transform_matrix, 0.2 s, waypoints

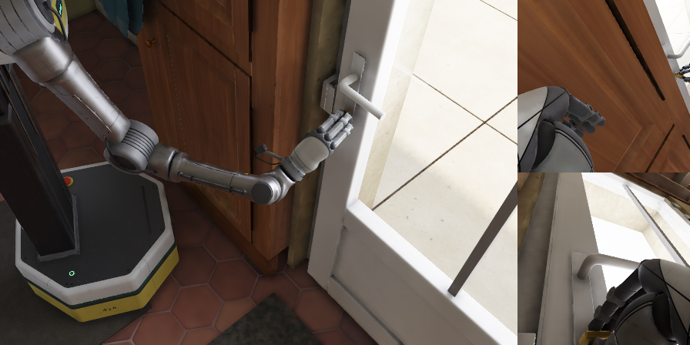R 712 -345 941, 84 53 6, 21 -44 88, 8, tips 16 38 134, 25 58 135, 7 66 138, -11 54 132. L 336 -39 1330, 0 0 -100, -100 0 0, 104, tips 9 10 133, 25 -112 135, 6 -113 135, -11 -113 131. Camera 295 -1153 1873, 16 59 -79, 97 -25 1
right matrix: -0.494 0.208 0.844 0.712 0.726 -0.435 0.532 -0.345 0.478 0.876 0.064 0.941; gripper: 0.008; thumb: 0.016 0.038 0.134; index: 0.025 0.058 0.135; middle: 0.007 0.066 0.138; ring: -0.011 0.054 0.132
left matrix: 0.000 -1.000 -0.002 0.336 -1.000 0.000 0.003 -0.039 -0.003 0.002 -1.000 1.330; gripper: 0.104; thumb: 0.009 0.010 0.133; index: 0.025 -0.112 0.135; middle: 0.006 -0.113 0.135; ring: -0.011 -0.113 0.131

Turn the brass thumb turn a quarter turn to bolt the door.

right matrix: -0.505 0.187 0.843 0.713 0.748 -0.394 0.535 -0.342 0.432 0.900 0.059 0.941; index: 0.025 0.059 0.135; middle: 0.008 0.068 0.138; ring: -0.011 0.056 0.132
left matrix: 0.000 -1.000 -0.001 0.336 -1.000 0.000 0.001 -0.038 -0.001 0.001 -1.000 1.330
